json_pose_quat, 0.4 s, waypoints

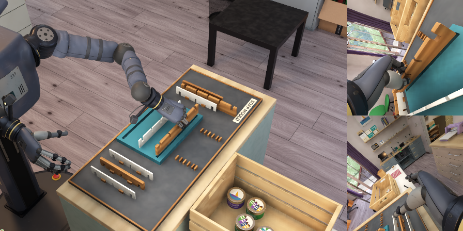R 517 -138 325, 63 66 -41, 71 -71 -6, 96, tips 15 -12 123, 21 106 124, 4 106 125, -13 107 122, -28 104 102. L 631 326 83, 10 51 -85, -99 10 -5, 5, tips 15 -37 125, 24 -56 126, 7 -57 125, -10 -43 56, -22 -42 51. Camera 1234 -667 1273, -38 60 -70, 85 53 -1
{"right": {"position": [0.517, -0.138, 0.325], "rotation": [0.230, -0.780, -0.307, -0.494], "gripper": 0.096, "thumb": [0.015, -0.012, 0.123], "index": [0.021, 0.106, 0.124], "middle": [0.004, 0.106, 0.125], "ring": [-0.013, 0.107, 0.122], "little": [-0.028, 0.104, 0.102]}, "left": {"position": [0.631, 0.326, 0.083], "rotation": [0.216, -0.652, 0.708, 0.161], "gripper": 0.005, "thumb": [0.015, -0.037, 0.125], "index": [0.024, -0.056, 0.126], "middle": [0.007, -0.057, 0.125], "ring": [-0.010, -0.043, 0.056], "little": [-0.022, -0.042, 0.051]}}

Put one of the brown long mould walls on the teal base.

{"right": {"position": [0.517, -0.139, 0.325]}, "left": {"position": [0.631, 0.325, 0.079], "rotation": [0.212, -0.657, 0.706, 0.157], "gripper": 0.000, "thumb": [0.017, -0.055, 0.118], "index": [0.022, -0.047, 0.122], "middle": [0.006, -0.048, 0.122]}}
